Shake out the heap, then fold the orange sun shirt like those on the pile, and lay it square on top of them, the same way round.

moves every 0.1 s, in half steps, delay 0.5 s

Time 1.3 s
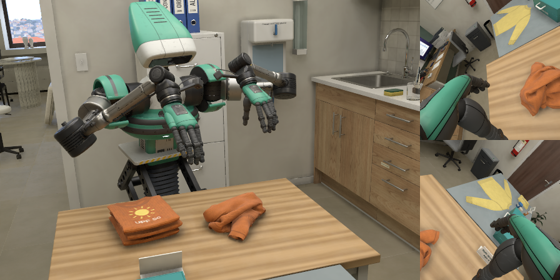C516 R481588530500600500552500414096t515488623i521606624m504606625r487607622l472604602e395582562 L533589601500600500449500586096t515512623i521394624m504394625r487393622l472396602e570572685

hold
R502502504500498500500t500506501i500494501m500494500r500494500l500496502 L502500504
R509506508500496500500t500511501i500489501m500488500r500488500l500491504 L507500507498502499500
R520512517500492500500t500511501i500488501m500488500r500488500 L516502515498506499500
R529516528500486500500t500512500i500488500m500488500r500488500 L527502525498510499500
R542524539500482500500t500512500i500489500m500488500r500488500l501495503 L538504534496514500500
R551530547500478500500t500512500i500489500m500488500r500488500l501491503 L543506540494518498500
R556534553500474500500t500507500i500494500r500493500l501489503 L549508546494520498500
R561538556500470500500t500510500i500496500m500498500r500495500l500490501 L551508550494522498500
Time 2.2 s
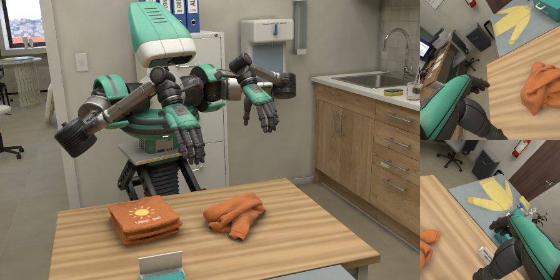C516 R483589531500600500554500416082t515498624i521595626m504596625r487596622l472597606e396583562 L534589602501600499450501587096t515512623i521394624m504394625r487393622l472396602e570572688

R565542558500470500500t500501500m500498500r500498500l500497500 L555508552494522498500
R567546562501470498500t500503500i500496500m500496500r500497500l500496500e541528507 L556508553492524497500
R567546562501468498500t500507499i500494499e541530510 L557508551492524497500
R565548561501468498500t501521497i500488499m500494499r500498500 L554510549492524497500
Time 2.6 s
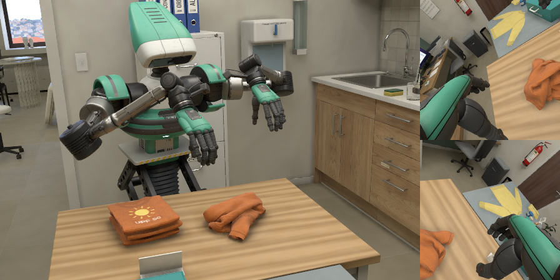C516 R493595540500600500566500425056t515511624i521582626m504582625r488582622l473587609e400586562 L543590610501600495461505592096t515512623i521394624m504394625r487393622l472396602e569572707

R563546557500470500500t500502500i500498500m500499500 L549510546494522498500
R558548554500474500500t500494501i500503501 L544512543494522498500
R552544545500476500500 L537510536494522498500e468498534
R543540537499480497500i500503500 L528508527494520498500e478504524
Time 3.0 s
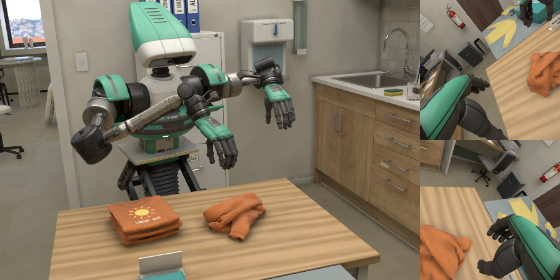C516 R506604552500600500581500441047t515516624i521578625m504579625r488579622l473581609e408591563 L554592620502599490477510597096t515512623i521394624m504394625r487393622l472396602e559567730

R534540532501482498500 L519508522496518500500e485506516
R529540528501484498500 L512510518496516500500
R527540525500486500500 L508510513496516500500
R526540522498488499500 L507510512494516501500
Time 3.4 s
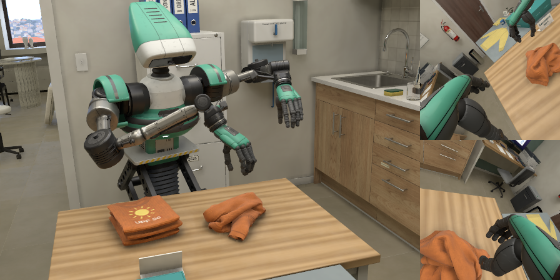C516 R518613563499600500591501458044t515518624i521577626m504577625r488578622l473580609e416594566 L563594628501599485492515598096t515512623i521394624m504394625r487393622l472396602e550564741

R524544522500488500500 L507510512494516501500
R522546521500486500500 L507510512494516501500
R520544520501488498500 L505510510496514502500
R521540519501490498500 L506508509496514502500
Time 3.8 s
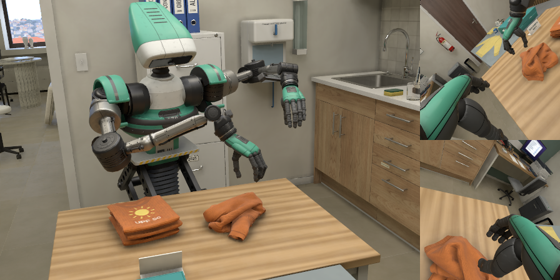C516 R524621568500600500595500468046t515516625i521578625m504577625r488578622l473580609e420597567 L566596631500598481503519598096t515512623i521394624m504394625r487393622l472396602e547565744

R516536515500492500500 L505508508497512501500
R513532513500492500500 L503508507497510501500
R511522509498494499500e507514512 L501506506497508501500
R507516507500496500500 L501504503497506501500
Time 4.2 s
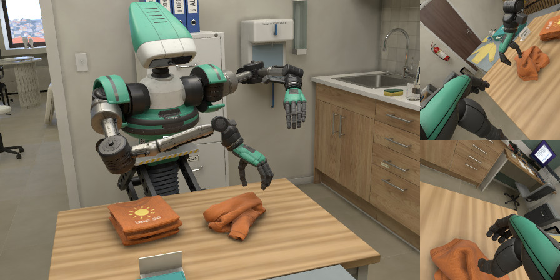C516 R529630573499600500597501477046t515516625i521578625m504577625r488578622l473580609e423600569 L567598634497597477514523596096t515512623i521394624m504394625r487393622l472396602e546566745

R504508505 L501500503
hold
L500500500
hold
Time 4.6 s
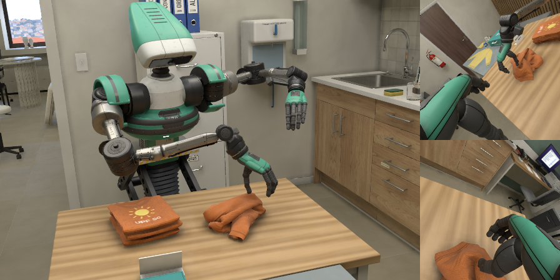C516 R533638576500600500599500483046t515516625i521578625m504577625r488578622l473580609e425603572 L568600635494597475522525594096t515512623i521394624m504394625r487393622l472396602e546567745

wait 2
R506504499
R511510498
R518518498e512494500
R520524499e514486497
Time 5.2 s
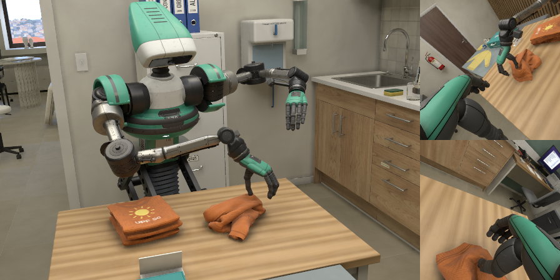C516 R533639577500600500599501484046t515516625i521578625m504577625r488578622l473580609e426604573 L568600635494597475523526594096t515512623i521394624m504394625r487393622l472396602e546567745

R518526498e513486499
R514524497e509490501
R506524499e503492499
R500522500e498494496
R498522499e496496495
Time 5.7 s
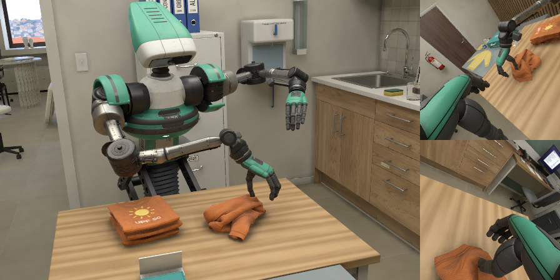C516 R536641576499600500599501484046t515516625i521578625m504577625r488578622l473580609e428603573 L568600635494597475523526594096t515512623i521394624m504394625r487393622l472396602e546567745

R497522501e496496495
R497522501e495496497
R494520501e495496497
R494518501e494500498
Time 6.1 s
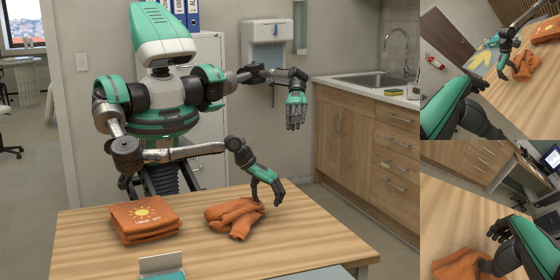C516 R538647576499600500599501484046t515516625i521578625m504577625r488578622l473580609e430601573 L568600635494597475523526594096t515512623i521394624m504394625r487393622l472396602e546567745

R496516500
R497512501
R497510501t500499500
hold
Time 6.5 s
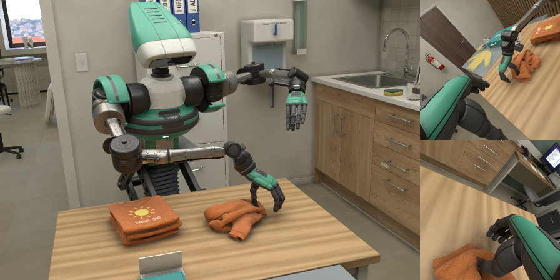C516 R538650576500600500599501484046t515516625i521578625m504577625r488578622l473580609e429600572 L568600635494597475523526594096t515512623i521394624m504394625r487393622l472396602e546567745

hold
hold
hold
Rt501498500
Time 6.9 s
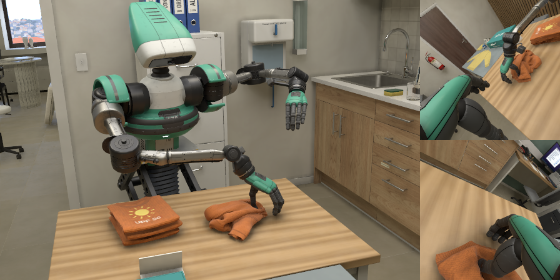C516 R537653576499600500599501484046t515517624i521578625m504577625r488578622l473580609e429600572 L568600635494597475523526594096t515512623i521394624m504394625r487393622l472396602e546567745

hold
hold
R498508499
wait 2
R497506501t500504500i500495500m500495500r500495500l500496500
R496504500
Ri500495500m500495500r500495500l500496500
Rt500504500i500495500m500495500r500495500l500496500
Ri500495500m500495500r500495500l500496500
Rt500504500i500495500m500495500r500495500l500496500
Rt500504500i500495500m500495500r500495500l500496500
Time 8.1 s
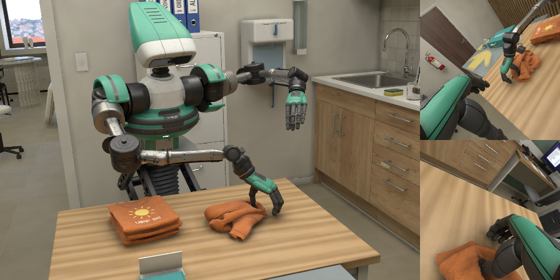C516 R537653576499600500599501484041t515518624i521574625m504574625r488575622l473577609e429600572 L568600635494597475523526594096t515512623i521394624m504394625r487393622l472396602e546567745

Rt500504500i500495500m500495500r500495500l500496500
Rt500505500i500495500m500495500r500495500l500495500
Rt500505500i500495500m500495500r500495500l500495500
Rt500506500i500495500m500495500r500494500l500495500
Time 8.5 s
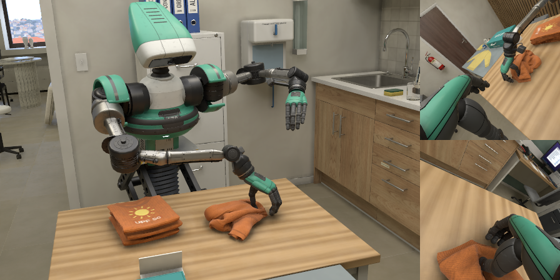C516 R537653576499600500599501484033t515520624i521568625m504568625r488569622l473573609e428600572 L568600635494597475523526594096t515512623i521394624m504394625r487393622l472396602e546567745

Rt500506500i500494500m500495500r500494500l500494500
Rt500506500i500494500m500495500r500494500l500494500
Rt500507500i500494500m500495500r500494500l500494500
R500506500t501508500i500494500m500495500r500494500l500494500
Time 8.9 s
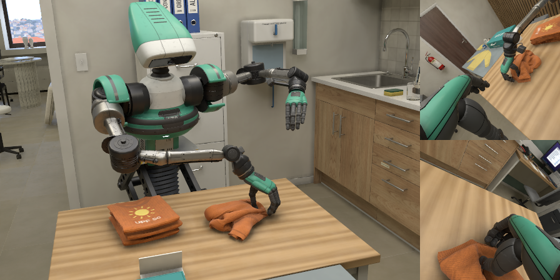C516 R537653576499600500599501484025t515522624i521562626m504562625r488563622l472567609e428600572 L568600635494597475523526594096t515512623i521394624m504394625r487393622l472396602e546567745

Rt501508500i500494500m500494500r500494500l500494500
Rt501509500i500493499m500494500r500494499l500494500
Rt500503499i500494498m500494499r500495499l500494500
Rt501512497i499494498m500497499l501495500
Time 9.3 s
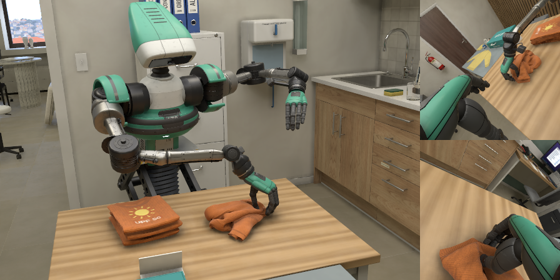C516 R537653576499600500599501484014t514526625i521555626m504556626r488556622l472560609e428600572 L568600635494597475523526594096t515512623i521394624m504394625r487393622l472396602e546567745

Rt502525491i499489495m500494496
Rt504536485i498483492m501492495
Rt505537483i497482491m501491494
hold
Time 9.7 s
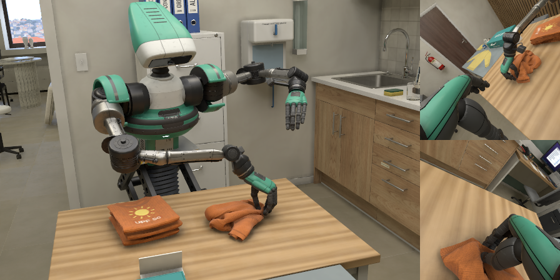C516 R537653576499600500599501484004t515530626i521548625m504550626r487549621l472552610e428600572 L568600635494597475523526594096t515512623i521394624m504394625r487393622l472396602e546567745

Rt505536483m501490494
hold
Rm501489495
Rt504536483
hold
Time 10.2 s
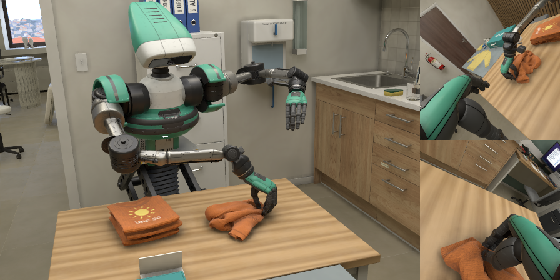C516 R537653576499600500599501484000t515534624i522547625m503550625r487548621l473549610e428600572 L568600635494597475523526594096t515512623i521394624m504394625r487393622l472396602e546567745

R498502499t505537483
R498498499
R498490499m504489494
R498482499t505537483
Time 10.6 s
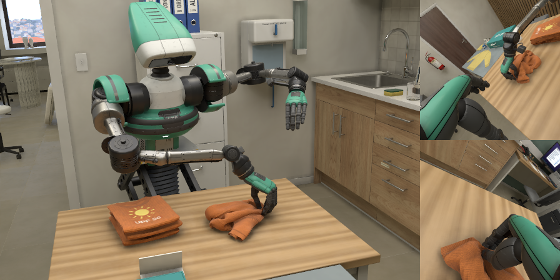C516 R537653576500600500599500484000t515534624i522547625m501550626r487547621l473549610e428600572 L568600635494597475523526594096t515512623i521394624m504394625r487393622l472396602e546567745

R498474499m502488494
R498470499
R498464499499500497500
R497458498499502497500
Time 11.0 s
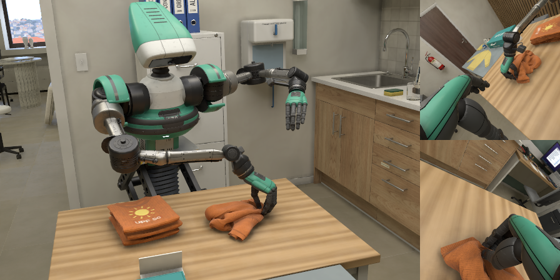C516 R536652576499600500599501484000t515534625i522548625m503550626r487547621l473549610e428600571 L568600635494597475523526594096t515512623i521394624m504394625r487393622l472396602e546567745

R494446494498504496500
R493436493499508494500
R493428493500510493500
R493424493498510492500
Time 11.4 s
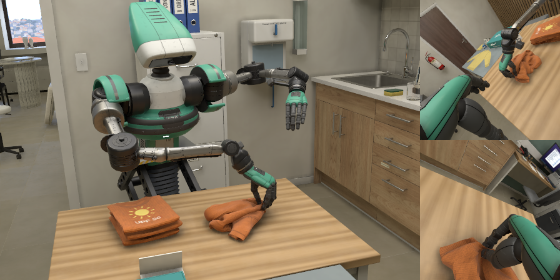C516 R536647576500600500599500484000t516535625i522548625m509551627r487547621l473549610e427598570 L568600635494597475523526594096t515512623i521394624m504394625r487393622l472396602e546567745

R492422490498512492500
R493424493498512492500
R493432493498510492500
R494442494497510493500
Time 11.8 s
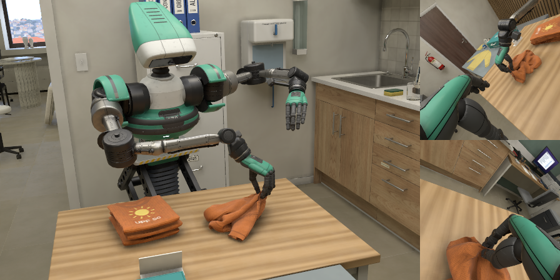C516 R535634574504600499598496479000t516535625i522548625m509551627r487547621l473549610e425593568 L568600635494597475523526594096t515512623i521394624m504394625r487393622l472396602e546567745

R496456495499508494500
R497468498
R497484498499502497500
hold
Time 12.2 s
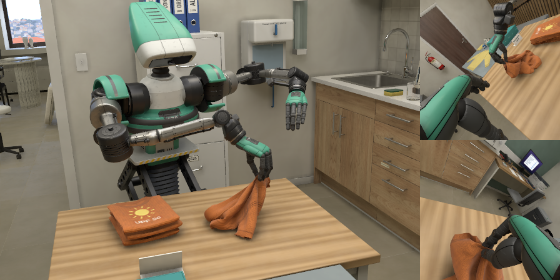C516 R534619573510599497595489472000t516535625i522548625m509551627r487547621l473549610e423588565 L568600635494597475523526594096t515512623i521394624m504394625r487393622l472396602e546567745

R500498500
hold
hold
R500500500
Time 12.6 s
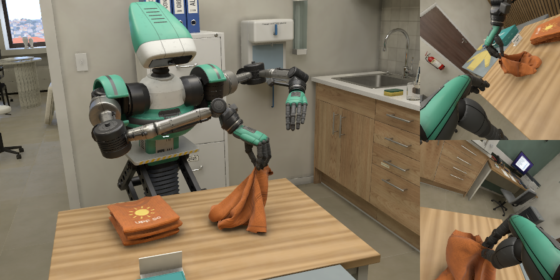C516 R533612572513599496594486468000t516535625i522548625m509551627r487547621l473549610e422586565 L568600635494597475523526594096t515512623i521394624m504394625r487393622l472396602e546567745

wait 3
R500498500
R498488499500502500500
R495476497499504497500e498498499
R492456495497506493500e497492498
R489440491495508492500
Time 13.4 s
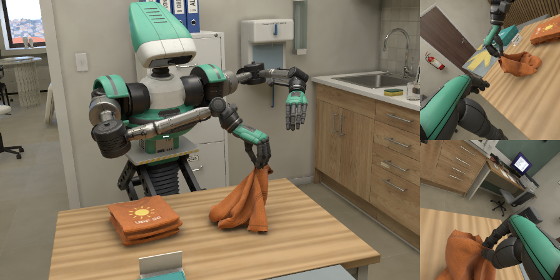C516 R533612572513599495594486468000t516535625i522548625m509551627r487547621l473549610e422586565 L568600635494597475523526594096t515512623i521394624m504394625r487393622l472396602e546567745

R487418487495512490500
R485408486495514490500
R485398483494514487500
R485394483494516487500
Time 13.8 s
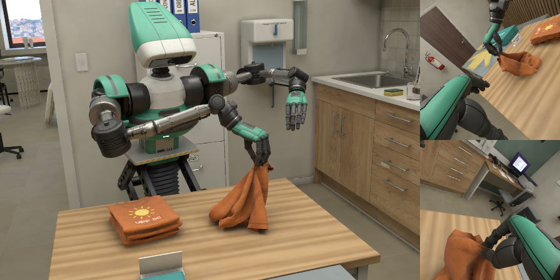C516 R532608571515599495593484466000t516535625i522548625m509551627r487547621l473549610e421585564 L568600635494597475523526594096t515512623i521394624m504394625r487393622l472396602e546567745

R483394482494516487500
R484396485493516488500
R487404487493514488500e506464502
R489410491493514488500
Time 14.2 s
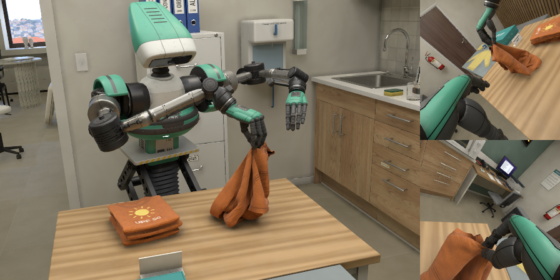C516 R530590568522597489588475459000t516535625i522548625m509551627r487547621l473549610e419578563 L568600635494597475523526594096t515512623i521394624m504394625r487393622l472396602e546567745

R490420489494514491500
R490420489493514493500
R491422492493514493500
R493420493492514490500
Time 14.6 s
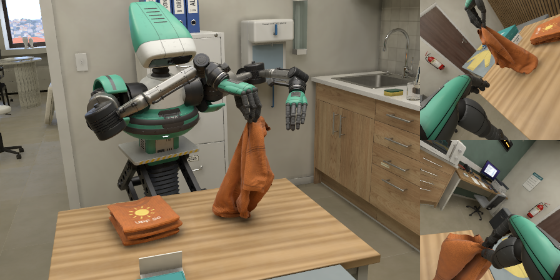C516 R527569564529594482580466451000t515535625i522548625m509551627r487547621l473549610e419569563 L568600635494597475523526594096t515512623i521394624m504394625r487393622l472396602e546567745

R493420493494514491500
R494420491493512493500
R494426494493512493500
R494432494493512493500
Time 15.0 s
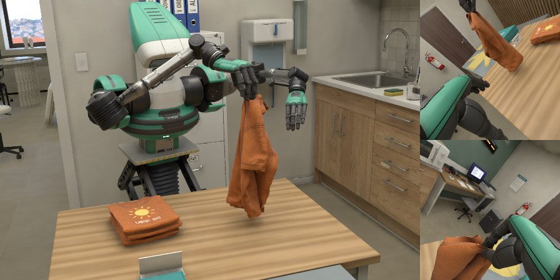C516 R525553562533591475573459445000t515535625i522548625m509551627r487547621l473549610e421561564 L568600635494597475523526594096t515512623i521394624m504394625r487393622l472396602e546567745

R494442494494512494500e513472513
R496450495496510495500e516478513
R498464496496506495500
R498476499497504498500
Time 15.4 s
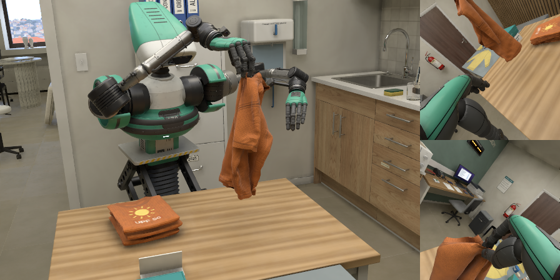C516 R524537560535588467565452441000t515535625i522548625m509551627r487547621l473549610e423552566 L568600635494597475523526594096t515512623i521394624m504394625r487393622l472396602e546567745

R498490499498502499500
hold
hold
hold
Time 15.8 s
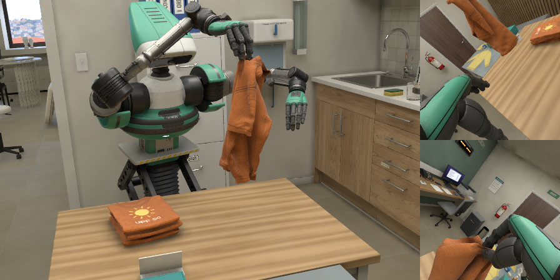C516 R524526559536585462559448438000t515535625i522548625m509551627r487547621l473549610e425547569 L568600635494597475523526594096t515512623i521394624m504394625r487393622l472396602e546566745

hold
hold
hold
hold
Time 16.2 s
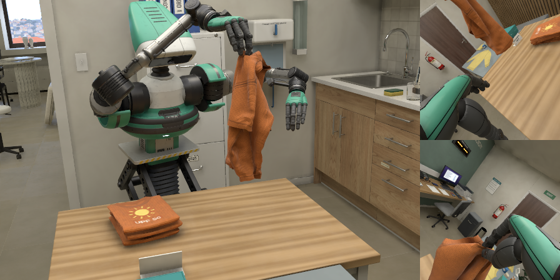C516 R523525559536585461558447438000t515535625i522548625m509551627r487547621l473549610e426547569 L568600635494597475523526594096t515512623i521394624m504394625r487393622l472396602e546566745

hold
hold
hold
hold
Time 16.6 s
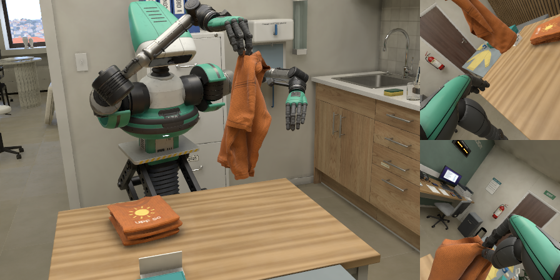C516 R523525559536585461558447438000t515535625i522548625m509551627r487547621l473549610e426547569 L568600635494597475523526594096t515512623i521394624m504394625r487393622l472396602e546566745

hold
hold
hold
hold
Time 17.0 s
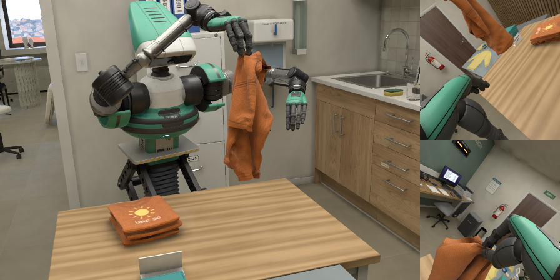C516 R523525559536585461558447438000t515535625i522548625m509551627r487547621l473549610e426547569 L568600635494597475523526594096t515512623i521394624m504394625r487393622l472396602e546566745

hold
hold
hold
hold
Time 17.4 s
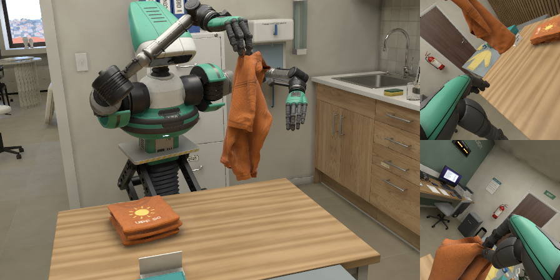C516 R523525559536585461558447438000t515535625i522548625m509551627r487547621l473549610e426547569 L568600635494597475523526594096t515512623i521394624m504394625r487393622l472396602e546566745

hold
hold
hold
hold
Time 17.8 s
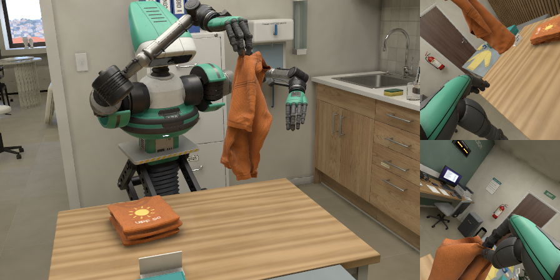C516 R523525559536585461558447438000t515535625i522548625m509551627r487547621l473549610e426547569 L568600635494597475523526594096t515512623i521394624m504394625r487393622l472396602e546566745

hold
hold
hold
hold
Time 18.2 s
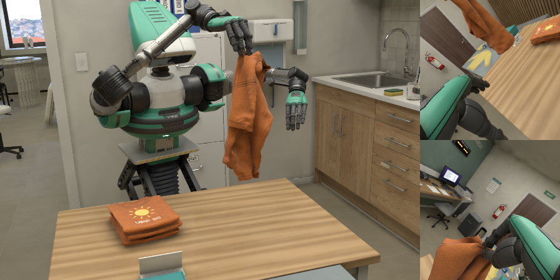C516 R523525559536585461558447438000t515535625i522548625m509551627r487547621l473549610e426547569 L568600635494597475523526594096t515512623i521394624m504394625r487393622l472396602e546566745

hold
hold
hold
hold
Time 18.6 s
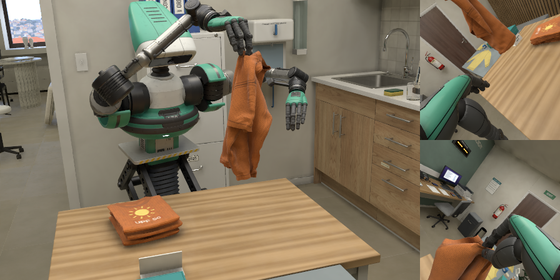C516 R523525559536585461558447438000t515535625i522548625m509551627r487547621l473549610e426547569 L568600635494597475523526594096t515512623i521394624m504394625r487393622l472396602e546566745

hold
hold
hold
hold
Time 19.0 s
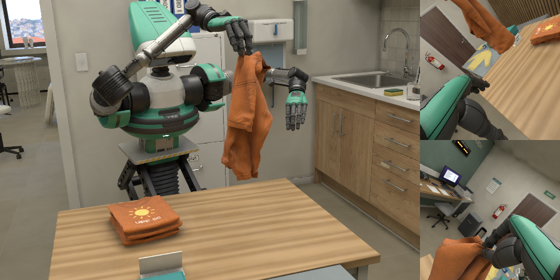C516 R523525559536585461558447438000t515535625i522548625m509551627r487547621l473549610e426547569 L568600635494597475523526594096t515512623i521394624m504394625r487393622l472396602e546566745

hold
hold
hold
hold
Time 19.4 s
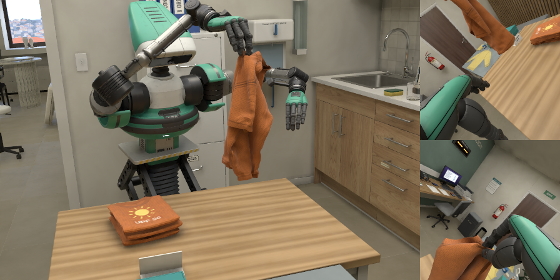C516 R523525559536585461558447438000t515535625i522548625m509551627r487547621l473549610e426547569 L568600635494597475523526594096t515512623i521394624m504394625r487393622l472396602e546566745

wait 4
L500494496501500503500t500499500i500501500m500502500r500502500l500501501
L499490490503500507500t500493501i500507501m500507500r500507500l500505503
L500482481505498510500t500489501i500512501m500512500r500512500l500508504
L501474472506496516500t500485501i500514501m500512500r500512500l500508504
L503466462506494520500t500487500i500512500m500512500r500512500l501508504
L502462456507492526500t500488500i500511500m500512500r500512500l501507503
L501456451509492530500t500487500i500511500m500512500r500512500l501510502
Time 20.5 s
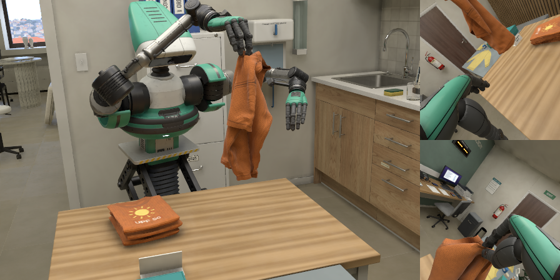C516 R523525559536585461558447438000t515535625i522548625m509551627r487547621l473549610e426547569 L568599635493597475523526594096t515511623i521396625m504395625r488394622l472396603e547566744

L501452446511492531500t500487500i500512500m500512500r500512500l500512501
L501450443510492533500t500497500i500501500m500501500r500505500l499508500
L499450442509490534500t501487498i500506499m500503499r500505500l499507500
L498450441509490534500t500499500i500503500m500504500r500503500l500501500
